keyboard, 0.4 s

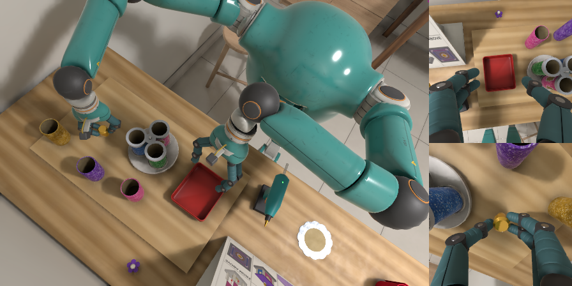R -245 738 326, 1 100 -1, -100 1 -3, 21, tips 0 -19 145, 12 18 146, -12 19 146. L 59 608 172, -29 91 -30, -72 0 70, 73, tips 0 46 145, 12 -44 147, -12 -44 147. Base. Camera 812, 11 92 37, 99 -12 0

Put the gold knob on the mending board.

R> f27 e5 x14 thumb 0 -8 3 index 0 6 1 middle 0 6 1
